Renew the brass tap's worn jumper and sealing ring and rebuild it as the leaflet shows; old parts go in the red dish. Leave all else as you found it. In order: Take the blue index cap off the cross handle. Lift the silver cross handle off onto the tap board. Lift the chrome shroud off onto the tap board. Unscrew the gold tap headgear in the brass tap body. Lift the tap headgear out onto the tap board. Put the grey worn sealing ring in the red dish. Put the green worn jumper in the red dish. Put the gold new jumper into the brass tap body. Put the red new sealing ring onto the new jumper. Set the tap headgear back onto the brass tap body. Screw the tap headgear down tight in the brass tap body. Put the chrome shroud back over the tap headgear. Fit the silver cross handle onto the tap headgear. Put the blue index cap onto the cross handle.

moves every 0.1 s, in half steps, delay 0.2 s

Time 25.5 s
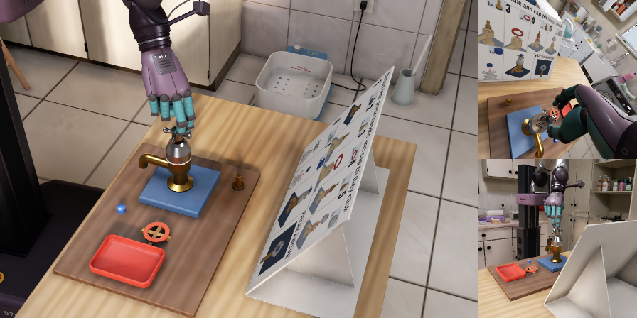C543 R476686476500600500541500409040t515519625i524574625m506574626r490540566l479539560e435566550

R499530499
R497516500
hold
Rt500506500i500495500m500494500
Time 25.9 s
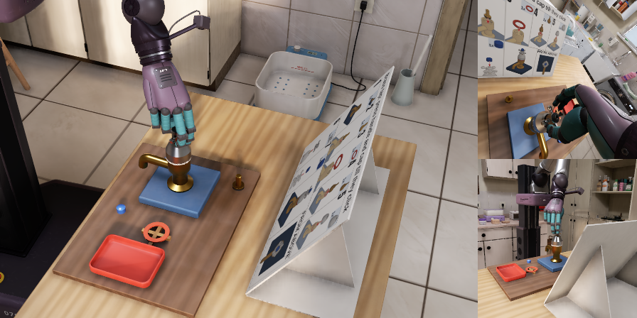C543 R476692476500600500541500409040t515519625i524574625m506574626r490540566l479539560e439571549

hold
Rt500506500i500495500m500494500
Rt500505500i500494500m500494500
Rt500500499m500499500
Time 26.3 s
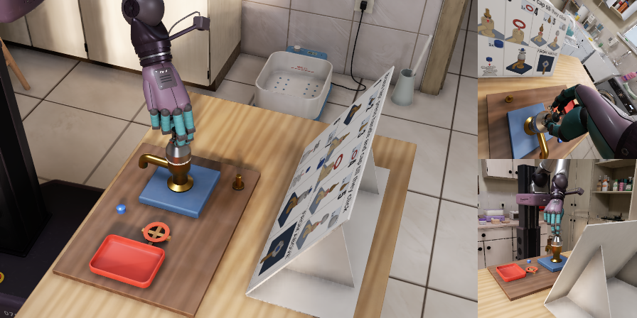C543 R476693476500600500541500409030t515524625i524570626m507569626r490540566l479539560e439571548

Rt500499500i500494500
Rt501508498i499497499m499495498
Rt502522495i499492497m499488496r500501498l500500498
R499500501t503528491i498489496m499485494r500500497l501500497
R499496501r500500497
R500492500t503529489i499491497m499484493r500500497l501501497
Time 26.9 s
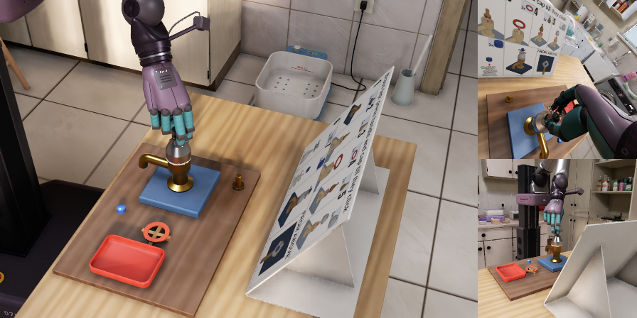C543 R476693476500600500541500409025t515525624i523564625m506567626r490540565l478539559e439571548

R499488499t503531488i499490497m499482493r500500497
R499484499t504534486i499489496m499480491l500500498
R500478497r500500497l500500498
R499474499m498483492l500500498
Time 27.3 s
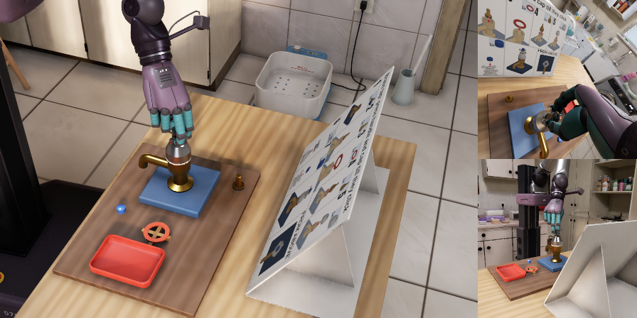C543 R476692476500600500541500409021t515528624i523561624m507567626r490540561l479540555e439571549

R500482497t503533486i499489496m498489495r500501497l500501498
hold
hold
Rt502530487i500487495m499487494r500501499l500501499
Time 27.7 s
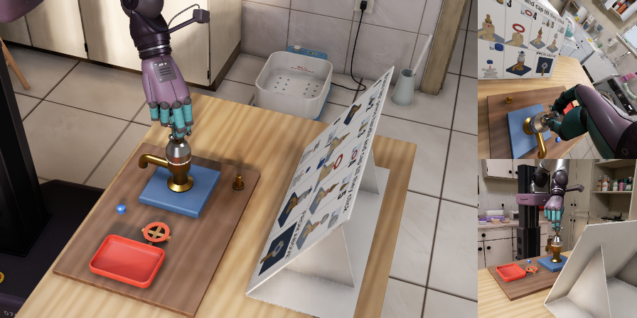C543 R476689476500600500541500409016t516530624i522561624m507562624r490540559l479540553e437569549

Rt501521492i500489496m499489495
R497500500t500516495i501492498m499492497l500501499
R499488501t500512496i501495498m498494497r499501499
R504474498500502500500t500510497i501496499m498495498
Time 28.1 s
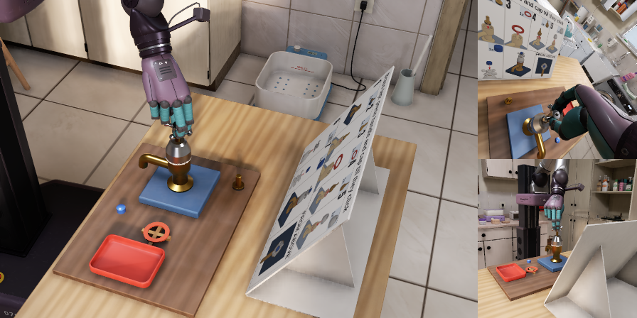C543 R476688476500600500541500409015t515532623i522563625m507563625r490541557l478541552e437568549

R526464486500506500500t500508498i501497499m498496498r500501499
R553468472500508500500t500506498i501497499
R576496459500510500500m499496498
R586530454500512500500t501509498i501496499m499494498
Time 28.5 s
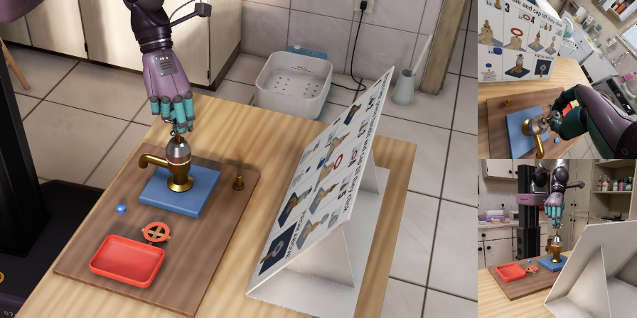C543 R477685475500600500539500408017t514531623i522563625m507564625r490542556l478542551e436567550

R580566457500512500500t501511498
R568590465499512499500
R550606473499512499500t501510497
R537616480499512499500t501509497
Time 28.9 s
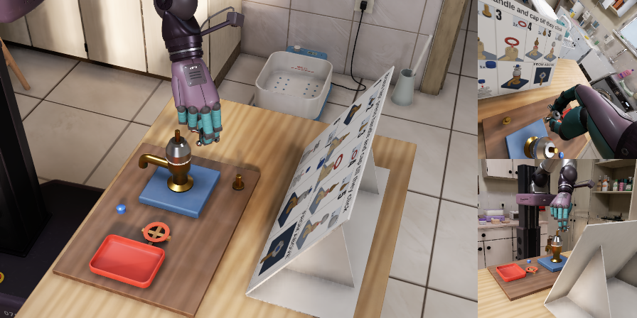C543 R491687468500600500533500406017t514531624i523562624m507563625r490543556l478542551e443576547

R525620488499512499500
R517622491499512499500t501509498
R507612495500512500500
R503598497500510500500
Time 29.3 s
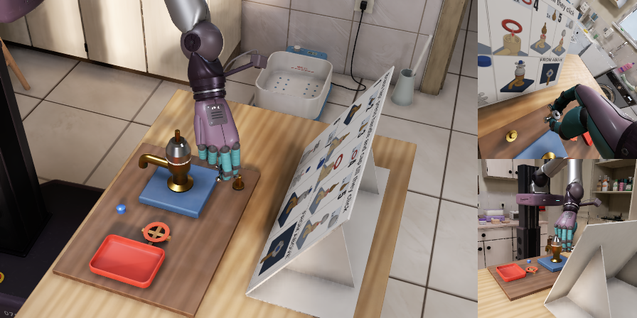C543 R499706464500600500526500404017t514531624i523563625m507564625r490543556l478542551e453596545

R500574500499508499500i501496500
R499550501
R497526500499502499500
hold
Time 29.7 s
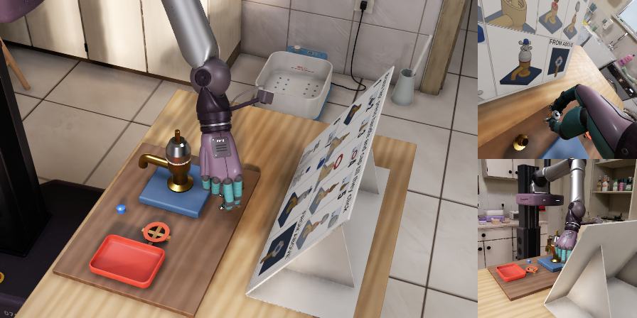C543 R501722463500600500521500402017t514531624i522562625m508564625r490543556l478542551e458613545

R499504499
hold
hold
Rt501507498i501498499m499496498
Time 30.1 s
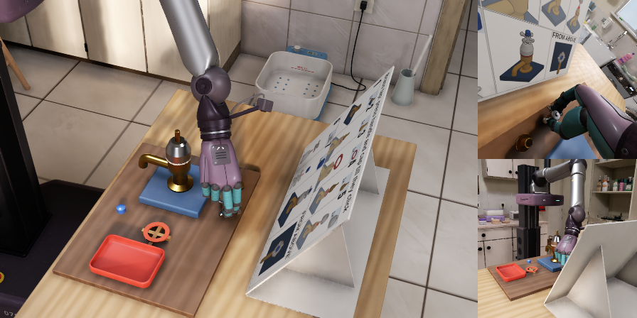C543 R501727463500600500519500402017t514530624i522562625m508563625r490543556l478542551e459616545

Rt500502500i500499500m499499500
Rt500499500i500501500m500501500
Rt500497500i500503500m500503500
Rt500495500i500505500m500506500
